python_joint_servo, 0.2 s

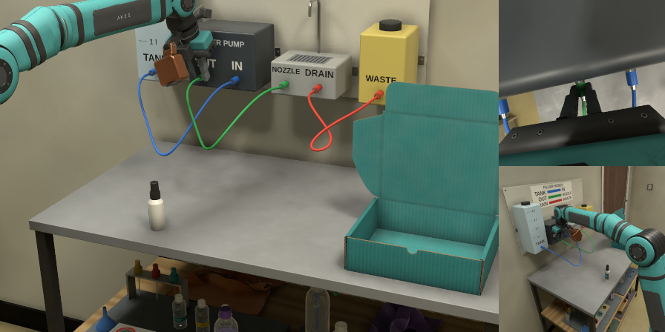R joints 1 15 74 1 68 165, 899 -18 255, 39 0 -92, 21 -97 9, 14. Base. Camera -632 -1334 809, 74 56 -37, 60 -80 -2
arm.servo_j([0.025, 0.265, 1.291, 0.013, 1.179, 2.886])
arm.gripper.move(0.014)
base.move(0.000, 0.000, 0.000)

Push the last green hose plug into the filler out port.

arm.gripper.move(0.031)
